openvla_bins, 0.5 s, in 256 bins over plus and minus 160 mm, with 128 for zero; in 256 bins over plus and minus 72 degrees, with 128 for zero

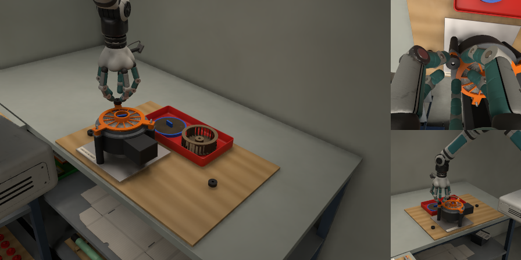R -231 -110 1039, -7 84 53, 2 54 -84, 39, tips 0 -28 147, 27 -9 146, 16 23 146, -16 23 146, -26 -8 146. Base. Camera 652, 7 -84 -53

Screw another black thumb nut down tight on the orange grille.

189 147 90 132 81 98 64 128 128 128 128 128 128 128 128 128 128 128 128 128 128 128 128 128 128
